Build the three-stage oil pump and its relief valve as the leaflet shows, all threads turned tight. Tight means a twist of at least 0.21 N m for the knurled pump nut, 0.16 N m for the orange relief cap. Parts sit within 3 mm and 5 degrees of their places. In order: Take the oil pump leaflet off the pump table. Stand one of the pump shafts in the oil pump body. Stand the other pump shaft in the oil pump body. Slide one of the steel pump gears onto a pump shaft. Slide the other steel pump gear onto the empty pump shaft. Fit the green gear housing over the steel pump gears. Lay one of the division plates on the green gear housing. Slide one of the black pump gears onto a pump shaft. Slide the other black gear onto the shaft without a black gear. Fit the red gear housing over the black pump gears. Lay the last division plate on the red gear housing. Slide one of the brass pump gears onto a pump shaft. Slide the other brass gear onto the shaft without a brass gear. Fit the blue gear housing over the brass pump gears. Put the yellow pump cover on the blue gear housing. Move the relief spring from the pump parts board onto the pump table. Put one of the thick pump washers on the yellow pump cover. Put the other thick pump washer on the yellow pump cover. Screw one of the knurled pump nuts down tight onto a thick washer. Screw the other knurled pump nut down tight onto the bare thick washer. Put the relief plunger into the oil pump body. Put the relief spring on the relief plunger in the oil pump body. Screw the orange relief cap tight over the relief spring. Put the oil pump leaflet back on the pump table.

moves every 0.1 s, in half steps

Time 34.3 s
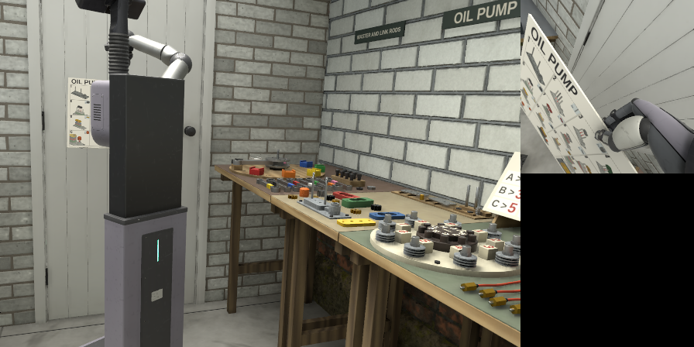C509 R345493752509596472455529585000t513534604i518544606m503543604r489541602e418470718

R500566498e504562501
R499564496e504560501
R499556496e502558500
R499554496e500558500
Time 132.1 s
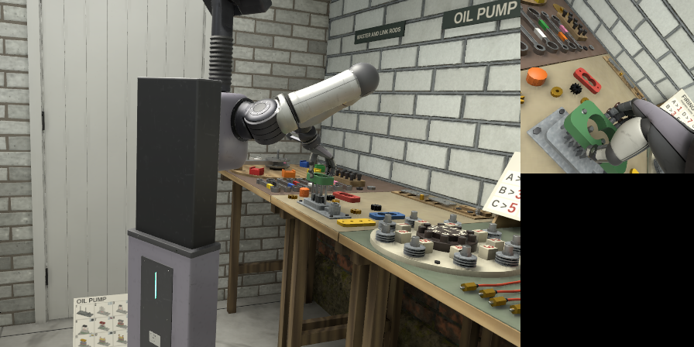C509 R557562626498600506592500539047t513510605i518569605m504569605r490569602e570484556

R498564500
R496552501
R496544501
R498540500
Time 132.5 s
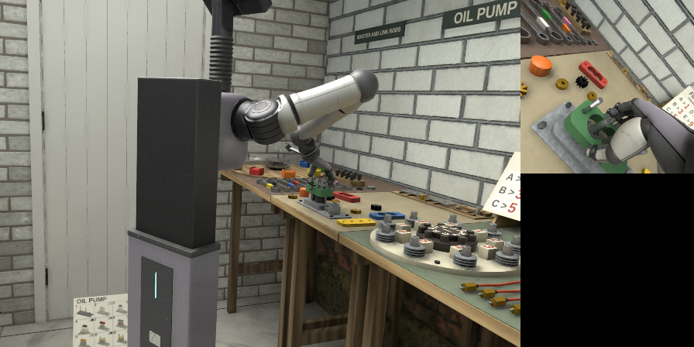C509 R557572626498600506592500539047t513510605i518569605m504569605r490569602e571487561

R498536500
R498532500
R498522500
hold
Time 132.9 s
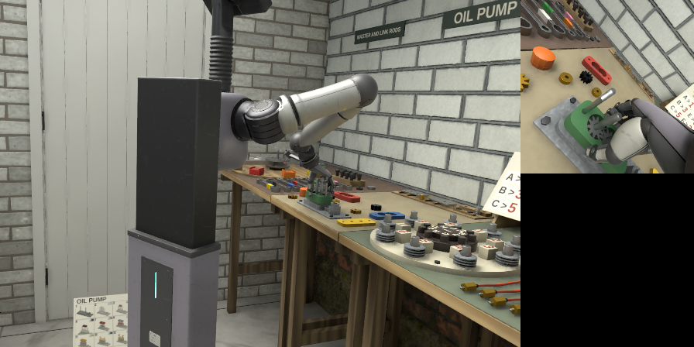C509 R557578626498600506592500539047t513510605i518569605m504569605r490569602e572490564

hold
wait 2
Rt500514498i499492499m500496499r500498500
Rt500499500i500499500m500499500r500499500
Rt500499500i500502500m500501500r500502500
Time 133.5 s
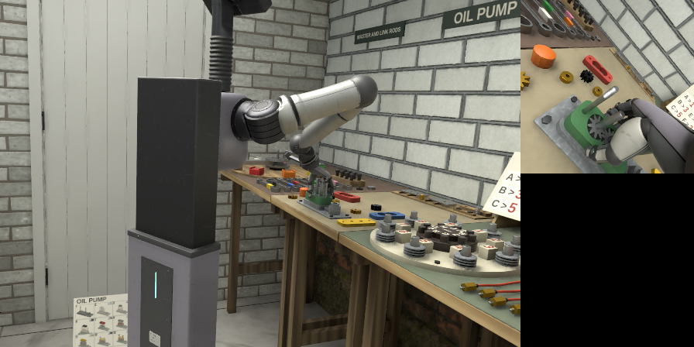C509 R557578626498600506592500539048t513509604i518569605m504569605r490569602e572491564

Rt500498500i500503500m500503500r500503500
Rt500498500i500504500m500504500r500505500
Rt500492500i500507500m500508500r500508500
Rt500493500i500505500m500505500r500505500
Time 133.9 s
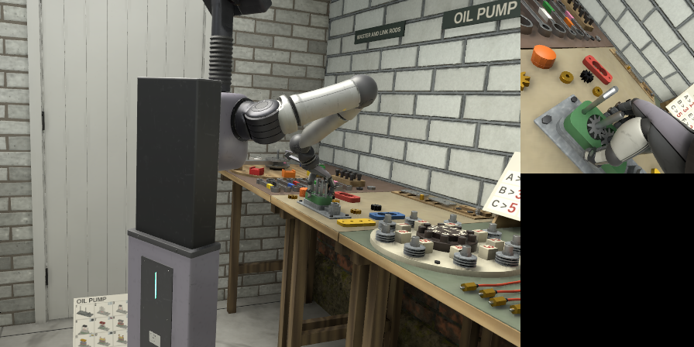C509 R557578626498600506592500539057t513505605i518574606m504574605r490575602e572490564

Rt500496500
hold
hold
R498490500t500501500e503502491
R498474500
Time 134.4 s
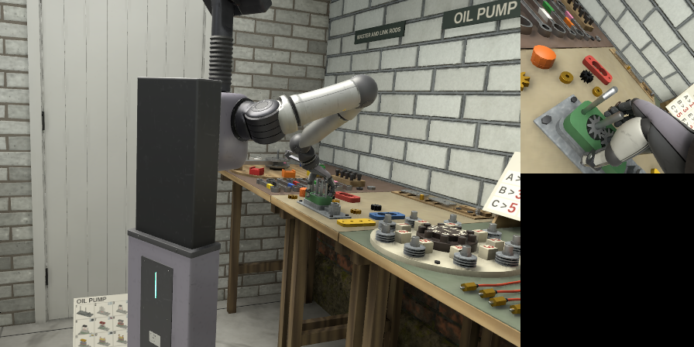C509 R557578626498600506592500539064t513501605i518577605m504577605r490577602e572491564

R500444500
R508410499
R530394499500502500500
R566400496498504500500
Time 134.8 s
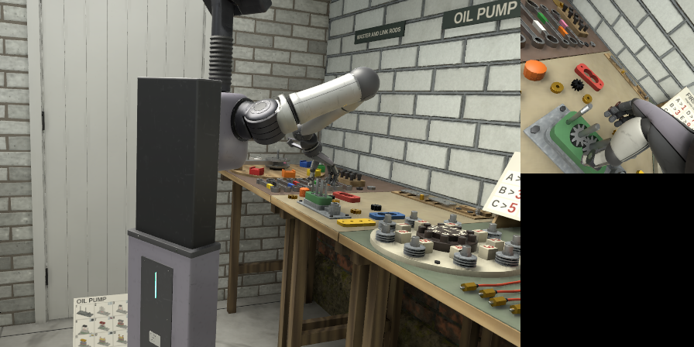C509 R559565626498600506592500538063t513501605i518577605m504577605r490577602e571486557

R601426497496506499500
R627458496496506499500e505514434
R641482496496508499500e510526452
R647498495496508499500
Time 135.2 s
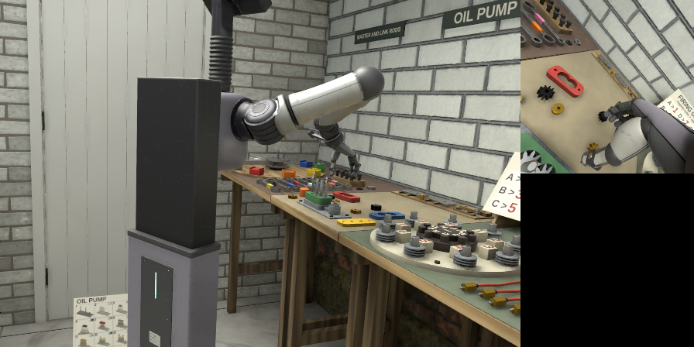C509 R576558625498600504593500536063t513501605i518577605m504577605r490577602e571486547

R651506494495508497500
R651510494495508497500
R651510494495508497500
R649510494495508497500
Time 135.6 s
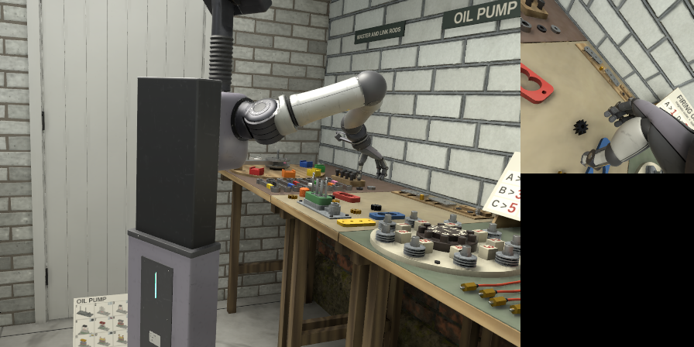C509 R602560625499600501595501531063t513501605i518577605m504577605r490577602e573489545

R641512494495508497500
R625512494497508496500e509524531
R599512497
R569514498
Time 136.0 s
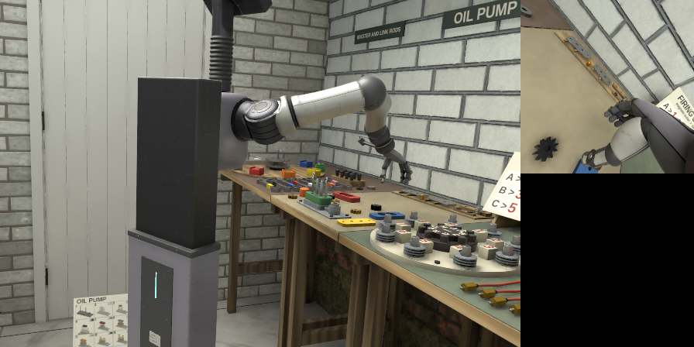C509 R621562624500600499596500527063t513501605i518577605m504577605r490577602e574492550

R542512499500502498500
hold
hold
hold
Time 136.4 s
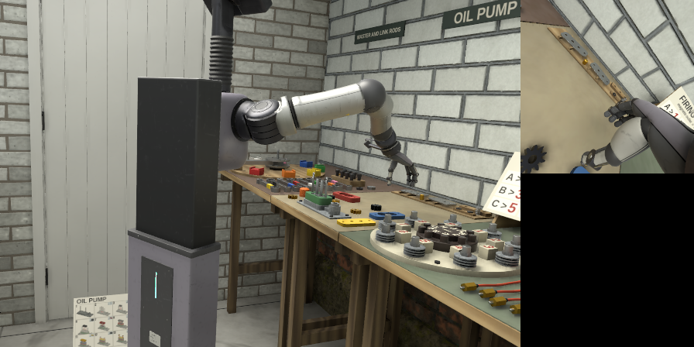C509 R625564624500600499596500527063t513501605i518577605m504577605r490577602e574494552

hold
hold
B504500500
B514499500
B528497500
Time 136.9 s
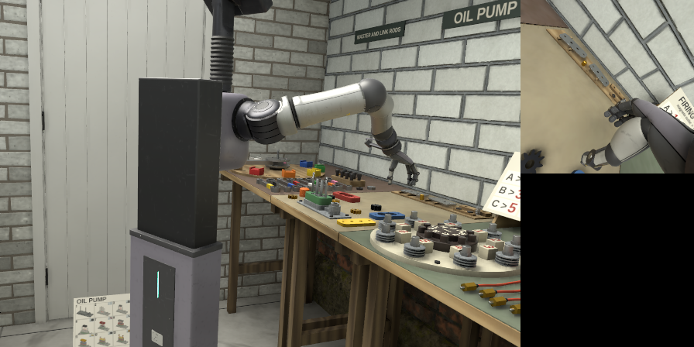C509 R627563626501600500596499527063t513501605i518577605m504577605r490577602e576494553

B542496500
B553495500
B560495500
B562494500
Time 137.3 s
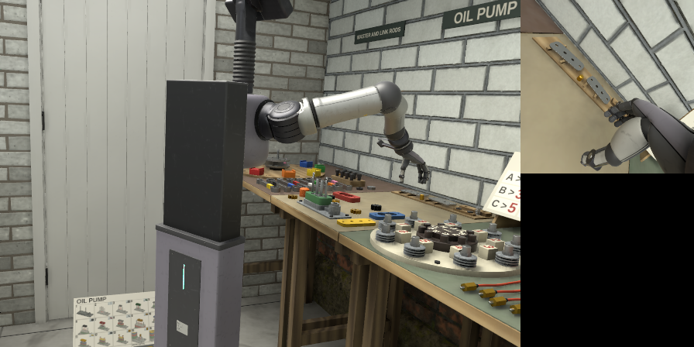C509 R643564643500600499596500527063t513501605i518577605m504577605r490577602e590494569

B559494500
B552495500
B542496500
B530497500
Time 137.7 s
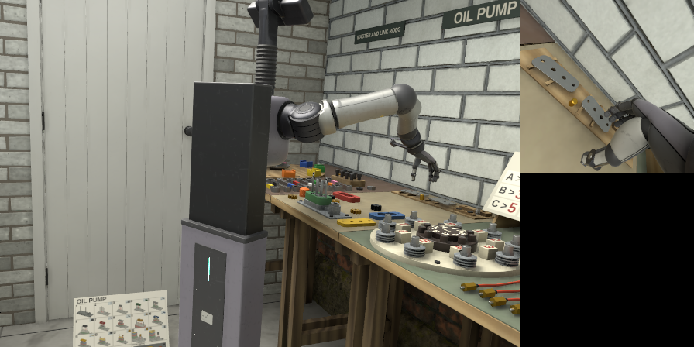C509 R658564659500600499596500527063t513501605i518577605m504577605r490577602e605494585

B515499500
hold
hold
hold
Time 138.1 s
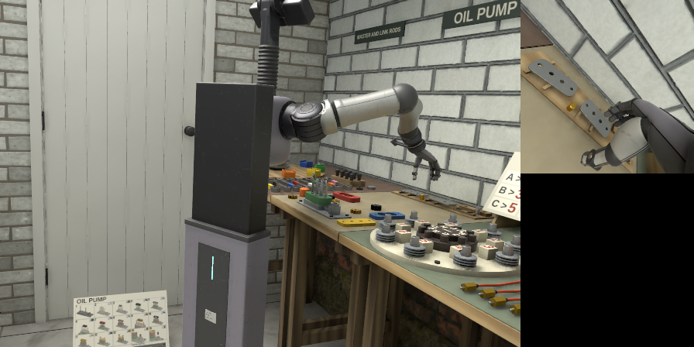C509 R658563659501600499596499527063t513501605i518577605m504577605r490577602e608494587

hold
hold
hold
hold
